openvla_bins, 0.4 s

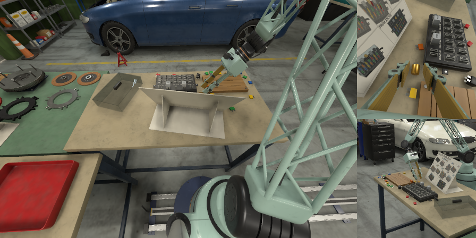R 176 -205 768, -61 50 61, -8 -81 58, 43. Camera 583, 0 -58 -82

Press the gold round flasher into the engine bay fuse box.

128 141 146 128 128 128 62
